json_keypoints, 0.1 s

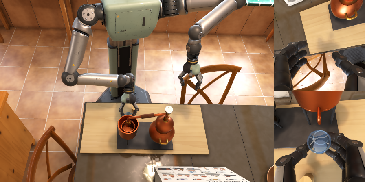R 462 -88 849, 70 -15 -70, -21 -98 0, 40, tips 0 -28 145, 23 25 147, 0 29 147, -23 21 146. L 474 261 1100, 35 2 -94, -51 -84 -21, 59, tips 0 39 145, 23 -37 147, 0 -37 147, -23 -37 146. Base. Camera 1147 -277 2164, -54 18 -82, 24 97 5
{"right": {"points": [378.6, -69.9, 933.6, 468.5, -58.7, 849.4, 455.9, -116.9, 849.2], "thumb": [0.0, -28.3, 144.7], "index": [23.0, 25.0, 146.8], "middle": [0.0, 29.0, 146.8], "ring": [-23.0, 21.3, 146.3]}, "left": {"points": [431.9, 258.3, 1212.9, 453.5, 227.8, 1092.3, 493.6, 293.7, 1108.5], "thumb": [0.0, 39.2, 145.0], "index": [23.0, -36.9, 146.5], "middle": [0.0, -37.4, 146.6], "ring": [-23.0, -36.9, 146.4]}, "base": [0.0, 0.0, 0.000]}

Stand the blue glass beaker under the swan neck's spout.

{"right": {"points": [388.1, -73.2, 932.5, 474.6, -69.3, 846.5, 465.2, -112.9, 846.5], "thumb": [0.0, -12.5, 139.7], "index": [23.0, 14.0, 143.8], "middle": [0.0, 20.1, 144.8], "ring": [-23.0, 15.6, 144.5]}, "left": {"points": [431.8, 258.3, 1213.0, 453.5, 228.2, 1092.4, 493.2, 293.4, 1108.5], "thumb": [0.0, 38.7, 144.9], "index": [23.0, -37.7, 146.2], "middle": [0.0, -37.8, 146.5], "ring": [-23.0, -37.0, 146.3]}}
